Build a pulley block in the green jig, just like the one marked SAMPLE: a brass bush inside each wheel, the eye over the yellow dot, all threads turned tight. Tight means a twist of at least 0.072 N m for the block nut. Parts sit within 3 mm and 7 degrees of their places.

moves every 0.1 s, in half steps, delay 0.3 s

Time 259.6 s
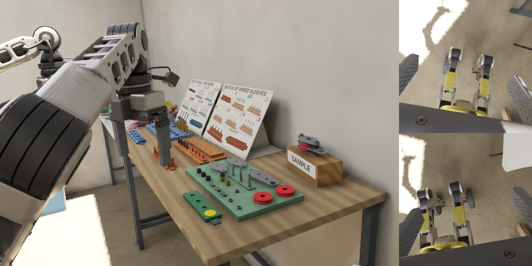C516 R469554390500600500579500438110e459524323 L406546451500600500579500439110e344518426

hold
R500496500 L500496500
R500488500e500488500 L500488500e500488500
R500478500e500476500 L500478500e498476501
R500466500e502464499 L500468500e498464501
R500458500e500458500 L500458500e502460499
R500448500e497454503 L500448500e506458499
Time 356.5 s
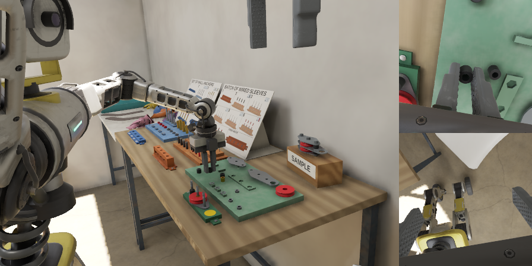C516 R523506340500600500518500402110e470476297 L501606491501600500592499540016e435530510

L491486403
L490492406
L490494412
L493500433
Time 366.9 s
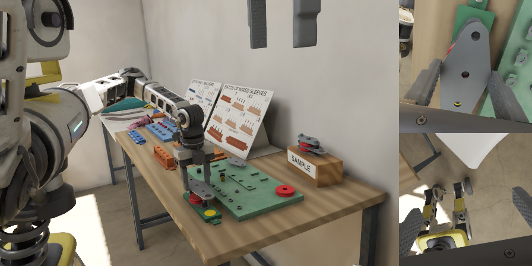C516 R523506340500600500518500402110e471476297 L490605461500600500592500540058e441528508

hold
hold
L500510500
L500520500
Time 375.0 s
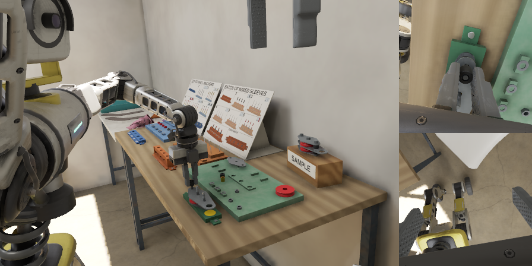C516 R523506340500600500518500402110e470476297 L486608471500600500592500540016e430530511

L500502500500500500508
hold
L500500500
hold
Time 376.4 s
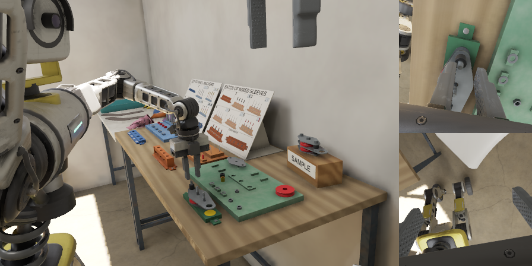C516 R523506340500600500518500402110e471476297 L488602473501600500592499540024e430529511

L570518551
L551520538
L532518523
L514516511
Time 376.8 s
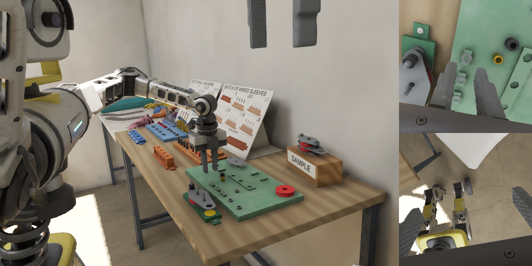C516 R523506340500600500518500402110e470476297 L502602482500600500592500540024e439528509

L504514505
hold
hold
hold
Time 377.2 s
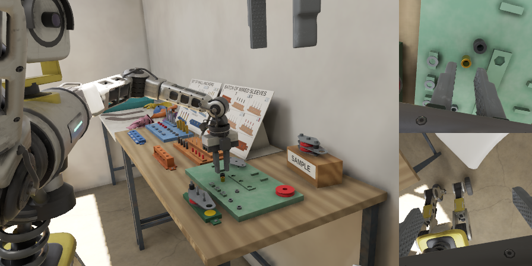C516 R523506340500600500518500402110e470476297 L511607489500600500592500540024e445529507

L499512498
L499526498
L498532501
L500530500
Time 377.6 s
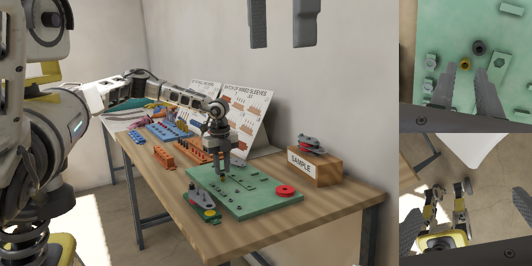C516 R523506340500600500518500402110e471476297 L512608490500600500592500540024e445529507

L500520500
L500510500
L500504500
hold
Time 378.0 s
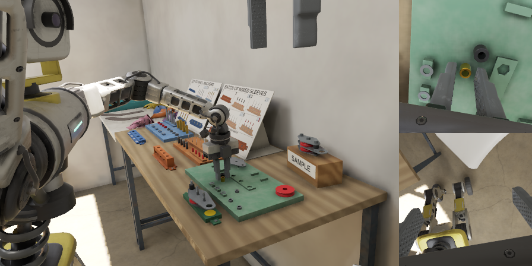C516 R523506340500600500518500402110e470476297 L512613489500600500592500540024e447532506

hold
L498500501500500500476
hold
hold
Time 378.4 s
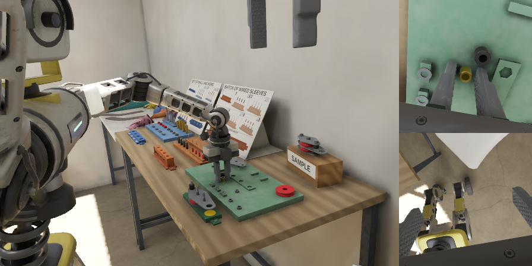C516 R523506340500600500518500402110e470476297 L512615489500600500592500540024e447532506

hold
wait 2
L497488493
L489476481
L473464460
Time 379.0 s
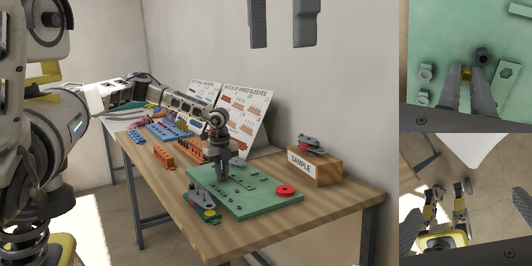C516 R523506340500600500518500402110e470476297 L511615489500600500592500540013e447532506

L459460440
L450460426
L447464423e484480503
L446470421e488486503
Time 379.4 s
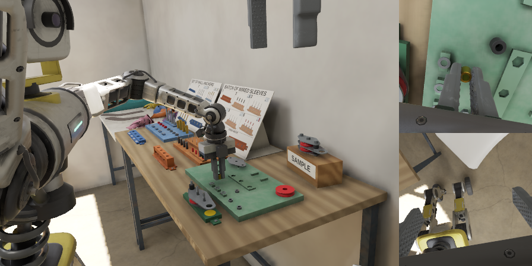C516 R523506340500600500518500402110e471476297 L507609483501600500592499540013e444530507

L448478425e497492499
L460490441
L476500463
L490506483
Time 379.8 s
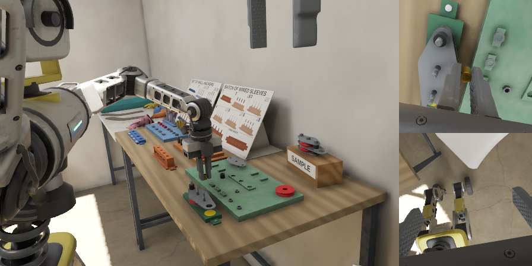C516 R523506340500600500518500402110e471476297 L497603469501600500592499540013e440527509

L496512495
hold
hold
hold
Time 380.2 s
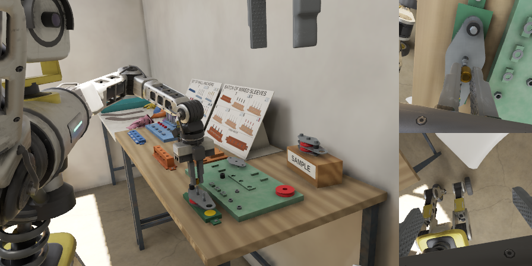C516 R523506340500600500518500402110e471476297 L491602461500600500592500540013e440527508

L500502500
L502504499
L500508500
L500510500
L500510500
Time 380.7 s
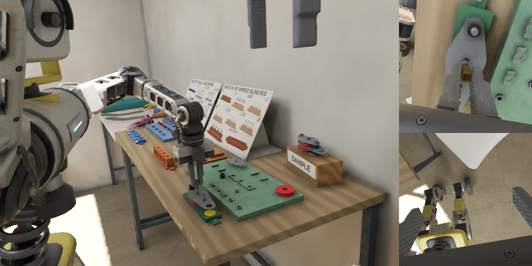C516 R523506340500600500518500402110e471476297 L490603461500600500592500540013e440527508

L500510500
L500506500
hold
hold
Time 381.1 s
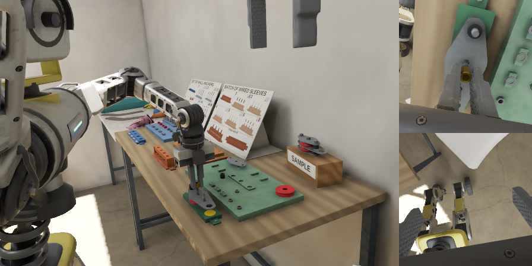C516 R523506340500600500518500402110e471476297 L490605461500600500592500540013e441528508

L500508500
L500518500
L500522500
L500520500
L500516500
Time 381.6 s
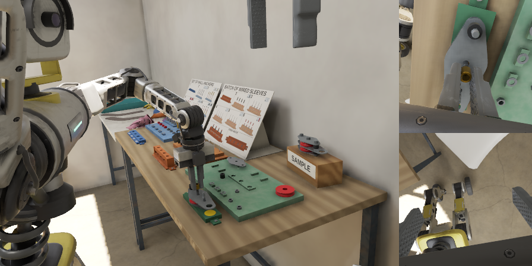C516 R523506340500600500518500402110e471476297 L490606461500600500592500540013e441528508

L500508500500500500510
hold
L500500500
hold
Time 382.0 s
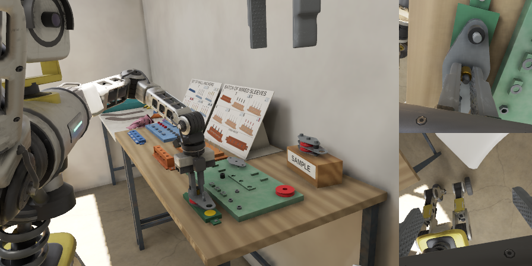C516 R523506340500600500518500402110e471476297 L490610460500600500592500540013e443530508

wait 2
L500486500
L500468500
L500444500
L500428500
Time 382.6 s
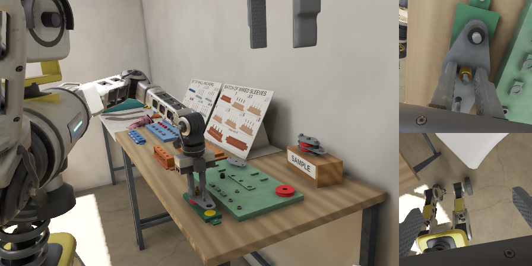C516 R523506340500600500518500402110e471476297 L490611460500600500592500540023e443530508

L500436500e487474501
L500458500
L500480500
L500494500
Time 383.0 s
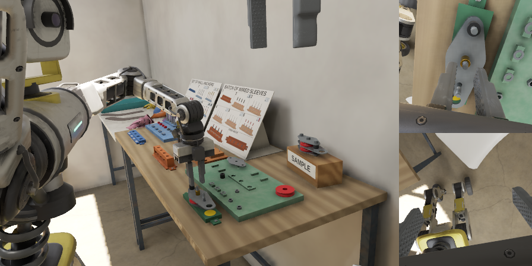C516 R523506340500600500518500402110e471476297 L490600461500600500592500540023e440527509

hold
hold
B500500495
B500500481
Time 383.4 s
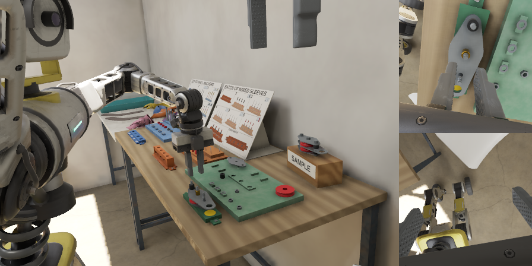C516 R523506340500600500518500402110e471476297 L490594461500600500592500540023e439524509

B500500463
R500500496 L501500497 B500500450
B500500449
B500500458
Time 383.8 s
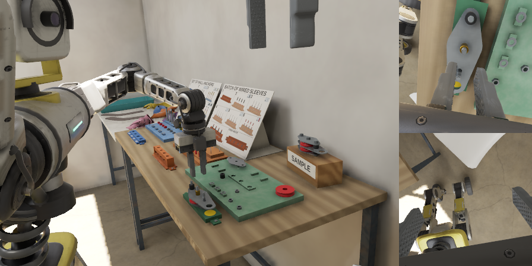C516 R521506336500600500515500401110e469476296 L493594458500600500593500536023e442524508

R499500503 B500500476
hold
R502500504 L499500503
hold
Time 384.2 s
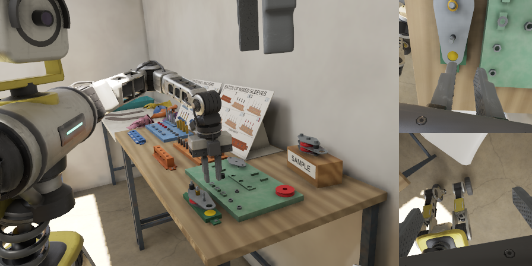C516 R514506321500600500501500400110e456476289 L503594446500600500597500523023e459524503

hold
hold
L518506505500498500500
L538512511500496500500
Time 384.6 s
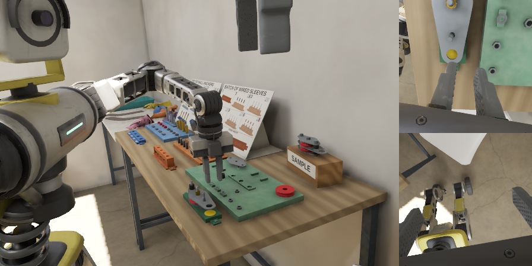C516 R514506322500600500501500400110e455476288 L503594446500600500597500523023e461524502

L566518518500494500500
L590520524500494500540
L603522527500492500540
L606520530500492500536
